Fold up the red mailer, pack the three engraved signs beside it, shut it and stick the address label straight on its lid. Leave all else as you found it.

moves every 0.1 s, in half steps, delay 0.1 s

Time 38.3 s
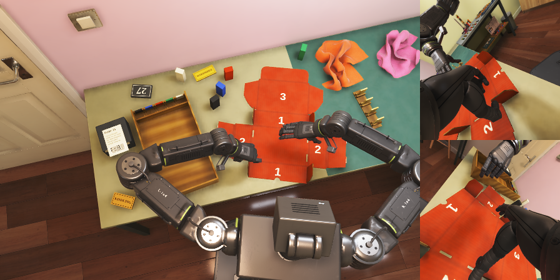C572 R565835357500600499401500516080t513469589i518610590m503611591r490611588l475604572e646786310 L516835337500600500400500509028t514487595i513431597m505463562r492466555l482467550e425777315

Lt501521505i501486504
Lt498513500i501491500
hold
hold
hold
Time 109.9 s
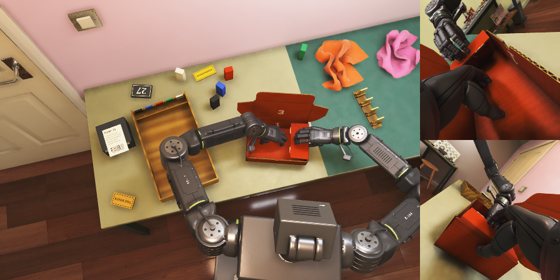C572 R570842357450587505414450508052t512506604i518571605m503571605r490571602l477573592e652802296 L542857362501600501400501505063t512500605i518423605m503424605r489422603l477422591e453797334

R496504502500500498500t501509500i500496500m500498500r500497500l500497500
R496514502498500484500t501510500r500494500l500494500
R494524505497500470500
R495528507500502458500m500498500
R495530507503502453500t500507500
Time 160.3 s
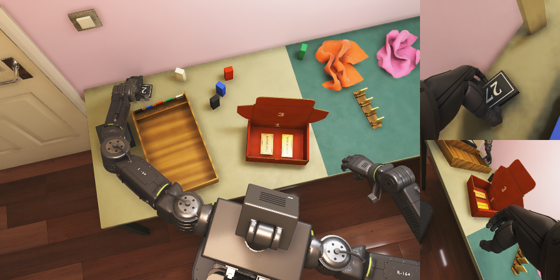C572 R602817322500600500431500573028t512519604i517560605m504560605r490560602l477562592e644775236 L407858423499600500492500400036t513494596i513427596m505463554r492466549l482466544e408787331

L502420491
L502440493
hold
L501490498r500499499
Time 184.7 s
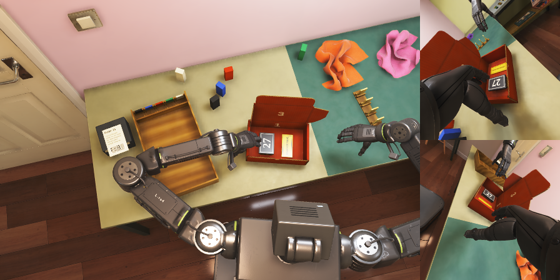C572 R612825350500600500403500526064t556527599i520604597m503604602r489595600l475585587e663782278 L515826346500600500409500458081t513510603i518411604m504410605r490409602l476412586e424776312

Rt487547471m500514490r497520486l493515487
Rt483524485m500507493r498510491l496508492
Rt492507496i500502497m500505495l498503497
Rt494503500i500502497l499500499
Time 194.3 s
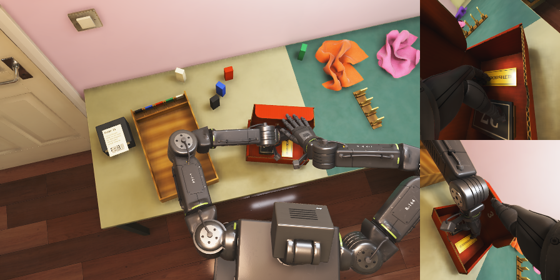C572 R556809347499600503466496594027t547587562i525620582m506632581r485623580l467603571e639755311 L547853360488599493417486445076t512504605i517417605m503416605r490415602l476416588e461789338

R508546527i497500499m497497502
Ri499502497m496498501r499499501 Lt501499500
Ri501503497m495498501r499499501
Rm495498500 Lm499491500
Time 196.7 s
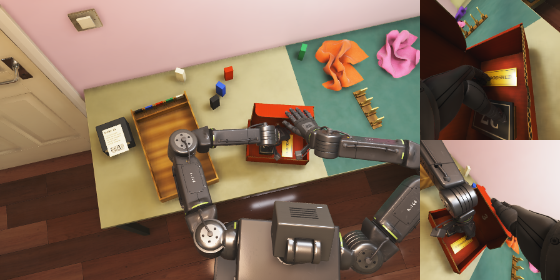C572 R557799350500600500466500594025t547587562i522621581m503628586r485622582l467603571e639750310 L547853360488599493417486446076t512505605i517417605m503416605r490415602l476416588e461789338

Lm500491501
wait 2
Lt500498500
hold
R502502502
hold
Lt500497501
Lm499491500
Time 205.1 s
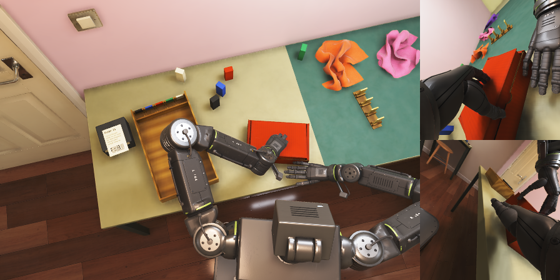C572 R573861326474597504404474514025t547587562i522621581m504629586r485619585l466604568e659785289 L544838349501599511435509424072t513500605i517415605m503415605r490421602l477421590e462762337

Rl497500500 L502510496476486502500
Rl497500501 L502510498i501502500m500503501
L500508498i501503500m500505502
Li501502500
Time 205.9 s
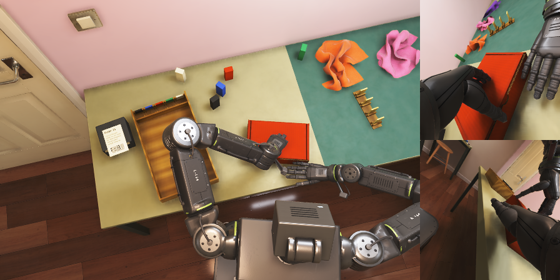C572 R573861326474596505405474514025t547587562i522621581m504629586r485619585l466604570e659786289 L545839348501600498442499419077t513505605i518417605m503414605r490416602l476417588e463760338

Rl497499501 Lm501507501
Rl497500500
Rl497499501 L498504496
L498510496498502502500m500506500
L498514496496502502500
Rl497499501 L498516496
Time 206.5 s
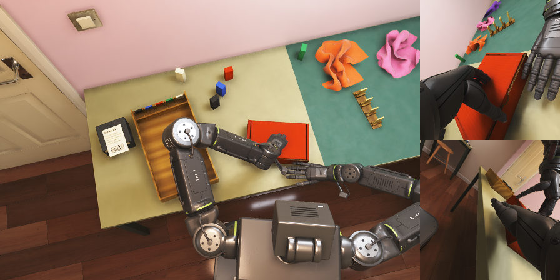C572 R573861326474596505405473514025t547587562i522621581m504629586r486619586l466604571e659786289 L545839348501600498442499419076t513505605i517416605m504416606r490416602l476417588e463760338

L496512496
hold
Rl497499500 L496506496498500502500
Rl497500500
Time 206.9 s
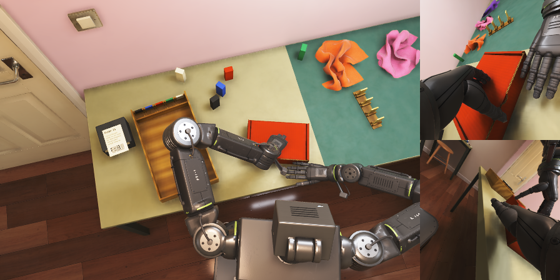C572 R573861326474596505405473514025t547587562i522621581m504629586r486619585l466604571e659786289 L545840348500600497441498419076t513505605i517416605m503416605r490416602l476417588e463761338

Rl498499500 L498504498
Rl498498501 L498506498
Rl498499501
Rl498498502 L498508498
hold
Rl498499501
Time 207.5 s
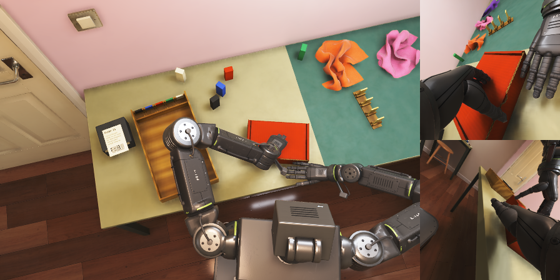C572 R573861326474596505405474514025t547587562i522621581m504629586r486619585l466602572e659786289 L545840348500600497441498419076t513505605i517416605m503417605r490416602l476417588e464761338

Lm500505502
Rl498500500 L498510498
hold
Rl498500499
L496508498
Rr500499500
Rr500502497
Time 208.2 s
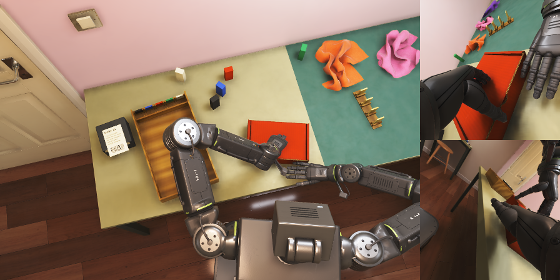C572 R573861326474596505405474514025t547587562i522621581m504629586r486619585l466603572e659786289 L545840348500600498441498419076t513505605i517416605m503417605r490416602l476417588e464761338

Lm501504501
hold
Rl499500500
hold
L498498498500500500500m500503502
L498496498498500500500
L498492496498500502500m500503501
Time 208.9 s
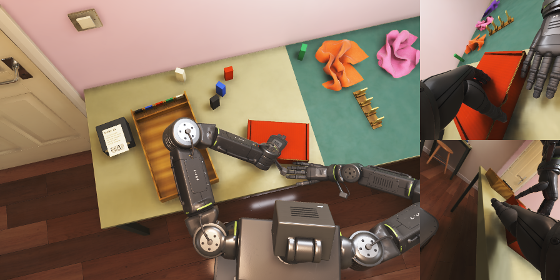C572 R573861326474596505405474514025t547587562i522621581m504629586r486619585l467603572e659786289 L545840348500600498441499419076t513505605i517416605m504417606r490416602l476417588e463761338

L498488496
L498484496m500501500
Lm500498499
Lm500497499
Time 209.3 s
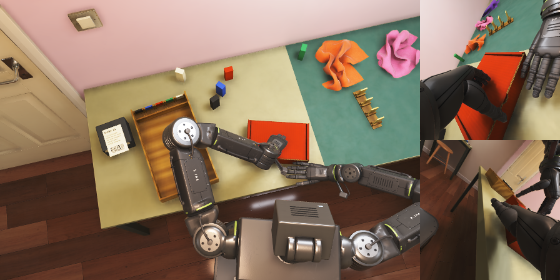C572 R573861326474596505405474514025t547587562i522621581m504629586r486619585l467603572e659786289 L544838347499600497441497419075t513505605i517416605m504419606r490416602l476417588e463760338

hold
hold
R539488491 L492458499
R579476481 L480422498e472438472
R612466474 L447410494500506500500
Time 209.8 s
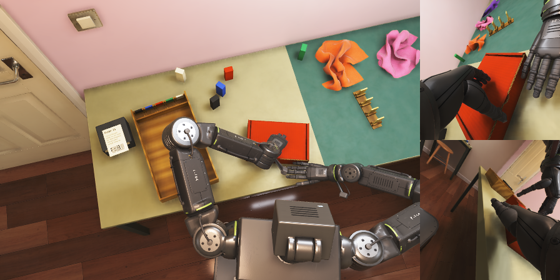C572 R574861326474596504405474514025t547587562i522621581m504629586r486619585l467603572e659786288 L544837348499600497441497419076t513505605i517416605m504417605r490416602l476417588e463758337

R620460470 L415426487500512500500
R613446478 L384454486500520500500
R597428490498502498500l501501500 L368472487502526500500
R570414502497512492500 L364480487502530498500e344542391
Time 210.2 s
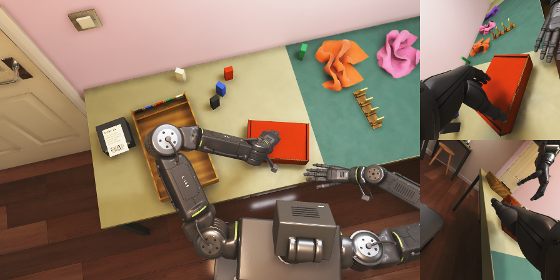C572 R592855322474596505405473514025t547587562i522621581m504629586r486619585l465603572e665783269 L533824346499600497437497422076t513505605i517416605m504417605r490416602l476417588e449749328

R547408512493526487500 L366484485502532500500e351568380
R530406518492534481500 L366484485502532500500e362586367
R520404522490540479500r500499500 L364486485502532500500e386586359
R518404523492540477500r499502497 L362486486500532500500
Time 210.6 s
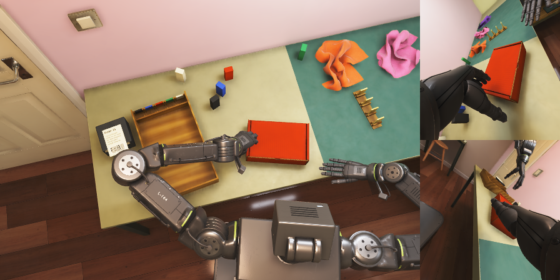C572 R602841324480598505405479525025t547587562i522621581m504629586r486619585l466604571e667778257 L512821345500600499425499434076t513505605i517416605m504417605r490416602l476417588e424758309

R516404523492542479500 L364484483500534500500
R516406523492542479500 L366484483500534500500
R516410523492540481500r500503496 L372484485502532500500
R511436515495528484500 L407490488502524500500
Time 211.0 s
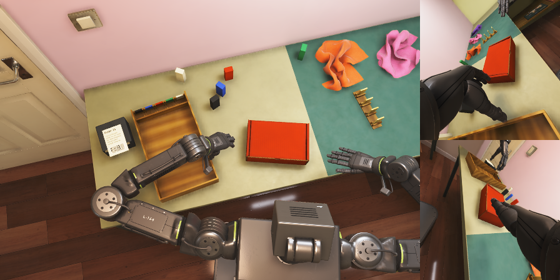C572 R606825327493600503412493547025t547587562i522621581m504629586r485619586l466603572e667776253 L490818342500600499414500449076t513505605i517416605m504417605r490416602l476417588e411771286

R507464509
R502488502
R500496500500502500500 L496500498
hold
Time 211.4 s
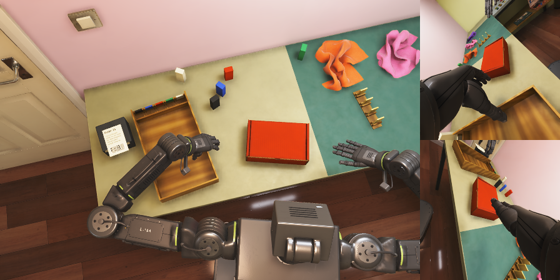C572 R607817330501600501418500557025t547587562i522621581m504629586r485619586l466603572e667775255 L478817341501600500409501458076t513505605i517416605m504417605r490416602l476417588e409777277

hold
R500500498
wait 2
L502500500
hold
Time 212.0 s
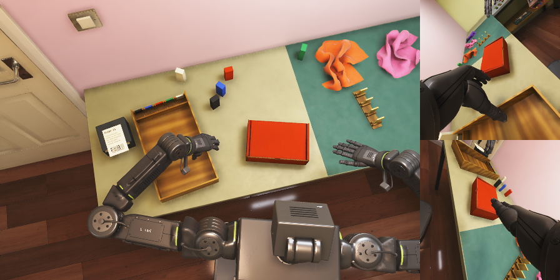C572 R607817330500600501418500558025t547587562i522621581m504629586r485619585l466603572e667775255 L478817341500600500409500458076t513505605i517416605m504417605r490416602l476417588e409777277

hold
hold
L473496494506486498500t500498500i500503500m500502500r500502500l501502501
L449494488514472495500t500493500i500508500m500508500r500507500l501507503
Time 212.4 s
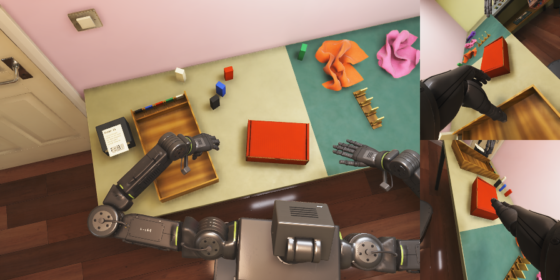C572 R607817330500600501418500558025t547587562i522621581m504629586r485619585l466603572e667775255 L478817341500600500409500458076t513505605i517416605m504417605r490416602l476417588e409776277

L426494484519462490500t500489500i500511500m500512500r500511500l501510503e501576390
L420494483521458490500t500490500i500511500m500512500r500511500l500511502e510582387
L420494485521458490500t500491500i500511500m500512500r500511500l500511501
L421494487521458492500t500491500i500511500m500512500r500512500l500511500
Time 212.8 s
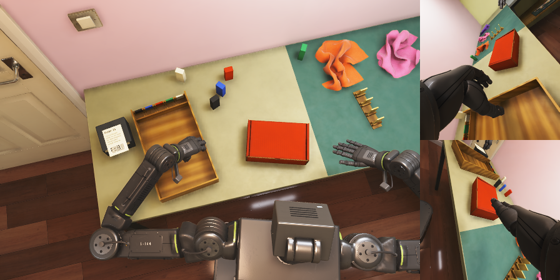C572 R607817329500600501418500558025t547587562i522621581m504629586r485619585l466603572e667775255 L467816340504599511420510441052t513494605i517429606m504430606r490428602l477429592e409786263

L421494487521458492500t500491500i500507500m500505500r499510500l500505500
Rr500499500 L420494485521458492500t500491500i500506500m500505500r499505500l500504500e538560402
Rr500502497 L420494483521458492500t500499499m500503499r500503500e545560412
L420494483523458492500t500494498i500507499m500505499
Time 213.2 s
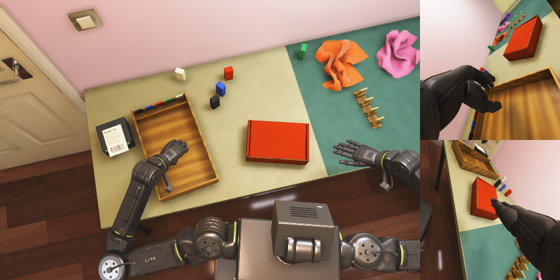C572 R607817330500600501418500558025t547587562i522621581m504629586r486618587l466603572e667775255 L454815338505597524437521426032t513483605i517439606m504439606r489439603l477437592e413797246

L420494485523458492500t500499500i500501500m499500500
L420496485523458492500t500494499i500502499m500501500
L420496485521458492500t500500501i500498500m500499500
L422496485521458490500e541512440
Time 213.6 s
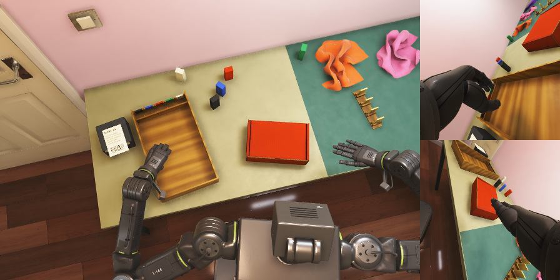C572 R607817330500600501418500558025t547587562i522621581m504629586r486619586l466603572e667775255 L441814336502593537457535417025t513480604i517443605m503441605r490440602l477438592e421805233

L423494487521458490500e531488441
L423494487521456492500e525472442
L421494487521456492500e522464446
L423496487523456492500e522466452
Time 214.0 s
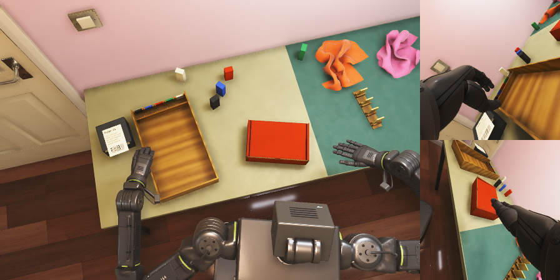C572 R607817330500600501418500558025t547587562i522621581m504629586r486619585l466603572e667775255 L428813335497588548480546414028t513481605i517441605m504440605r490440602l477438592e427805224

L423496487523458492500e521474460
L423496487523458492500e522490470
L423496487521458492500e520506480
L423500488521458490500e515506487
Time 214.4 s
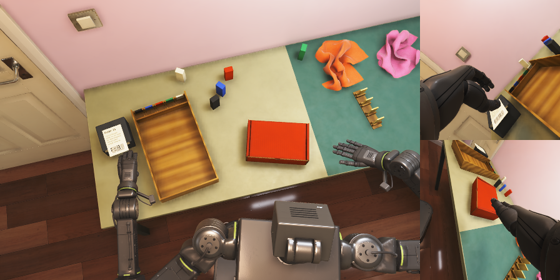C572 R607817330500600501418500558025t547587562i522621581m504629586r486619585l466603572e667775255 L415812333488581557503558418028t513481605i517441605m504440605r490440602l477438592e430800217

L425516494521460492500e510512495
L430536502519466492500e506522505
L447570515514476495500e508548519
L464592523e509564531
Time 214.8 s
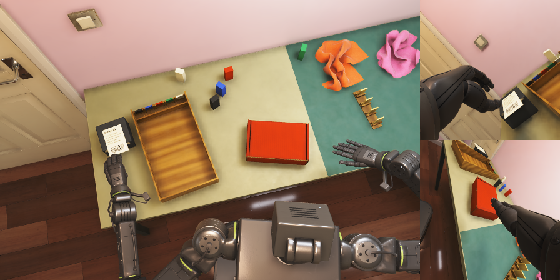C572 R607817330500600501418500558025t547587562i522621581m504629586r486619585l466603572e667775255 L403815332479575563523566428028t513481605i517441605m504440605r490440602l477438592e432802215

L482580522
hold
L498516504
hold
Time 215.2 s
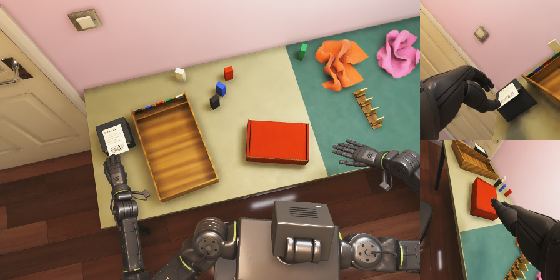C572 R607817330500600501418500558025t547587562i522621581m504629586r486619585l466603572e667775255 L400827336478574563526567431028t513481605i517441605m504440605r490440602l477438592e434810220

hold
Rr500499500
Rr500502497 L497510506
L490530521
L485550535500498500500
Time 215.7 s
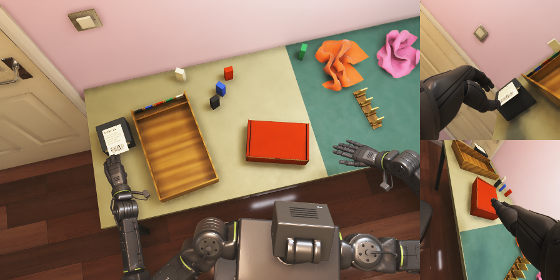C572 R607817330500600501418500558025t547587562i522621581m504629586r486618587l466603572e667775255 L399827336478574563526567430028t513481605i517441605m504440605r490440602l477438592e433811220

L482560546
L480558554
L477546560
L479530558
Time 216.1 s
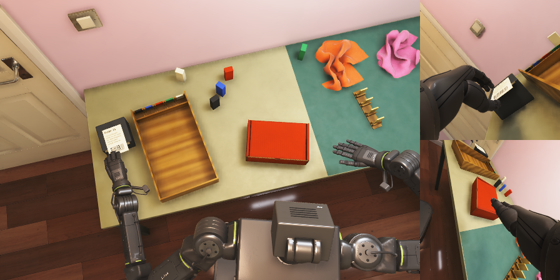C572 R607817330500600501418500558025t547587562i522621581m504629586r486619585l466603572e667775255 L397836342477574563526567431028t513481605i517441605m504440605r490440602l477438592e433817227

L482516546
L488506527
hold
L498498504
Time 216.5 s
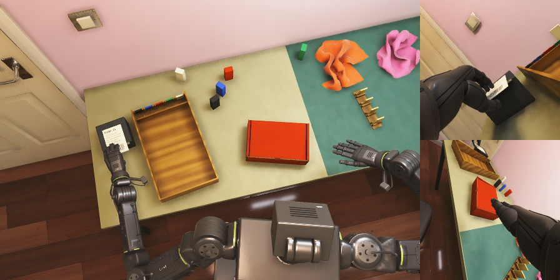C572 R607817330500600501418500558025t547587562i522621581m504629586r486619585l466603572e667775255 L394840351477574563526567431028t513481605i517441605m504440605r490440602l477438592e430820236

L500498500
hold
hold
Lt500494499i500504500m500504500r500506500l500504500
hold
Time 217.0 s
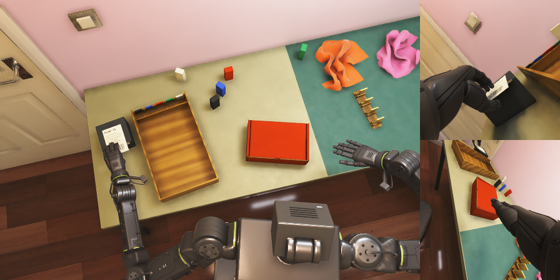C572 R607817330500600501418500558025t547587562i522621581m504629586r486619585l466603572e667775255 L393840351477574563526567431027t513481605i517441605m504441605r490441603l477438592e430821236

Lt500494500i500504500m500504500r500506500l500505500
Li500504500m500504500r500506500l500505500
Lt500497500i500504500m500504500r500506500l500505500
Lt500496500i500504500m500504500r500506499l500506500
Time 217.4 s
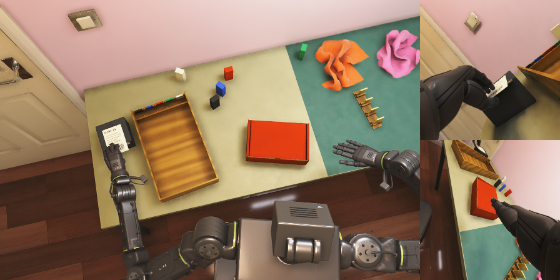C572 R607817330500600501418500558025t547587562i522621581m504629586r486619585l466603572e667775255 L393840351477574563526567431015t513474605i517447605m504446605r490449603l477445592e430821236

Lt500495500i500504500m500504500r500506499l500505500
Rr500499500 Li500504500m500504500r500506500l500506500
Rr499502497 Lt500495500i500505500m500504500l500506500
Lt500494500i500505500m500505500r500499500l500505500
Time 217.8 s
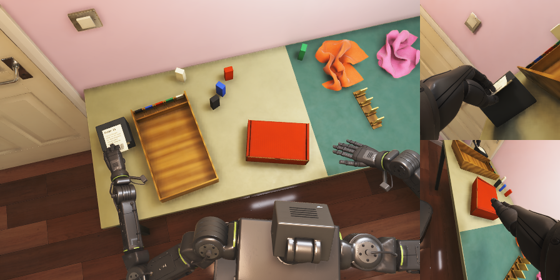C572 R607817330500600501418500558025t547587562i522621581m504629586r486618587l466603572e667775255 L393840351477574563526567431007t513471605i517452605m504451605r489455603l477452592e430821236

Lt500499499i500505500m500505500
Rr500503496 Lt500494498i500502499m500501499r500503499
Rr500503496 Lt501490496i500504497m500502498r500502499
Li500503498
